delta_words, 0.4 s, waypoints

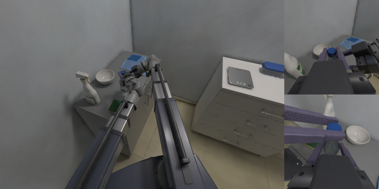R -128 591 622, -81 56 -15, -18 0 98, 56. L -128 518 622, -43 25 87, 90 0 44, 30. Camera 733, 0 77 64, 100 0 0

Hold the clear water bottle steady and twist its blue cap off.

R away 1 tipaway 0 close 5 L right 0 ccw 1 open 16
